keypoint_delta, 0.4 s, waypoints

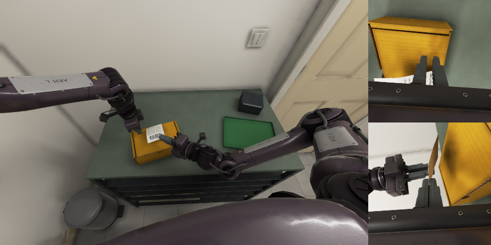R -90 531 328, -84 17 52, 15 98 -10, 0. L -204 552 382, 8 100 3, -32 0 95, 9. Base. Head -16 52. Camera 668, 0 79 61, 100 0 0

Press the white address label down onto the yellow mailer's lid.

R499530499502500502502500502 L501500500498501505501501496 B500500500
